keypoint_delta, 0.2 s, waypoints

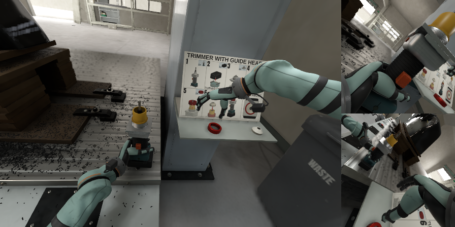R 175 261 393, -1 98 19, -92 -8 37, 70, tips 12 -2 104, 18 80 105, 4 81 105. L -35 386 331, 92 0 39, 39 -1 -92, 21, tips 11 -11 107, 21 -48 99, 4 -42 99. Base. Head -24 20. Camera 484, 7 59 81, 99 -12 0

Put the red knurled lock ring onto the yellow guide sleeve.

R537527504520490533501500504t500500500i500500500m500500500 L500499500493501514505500485t500482499i497512495m500509494 B500500500
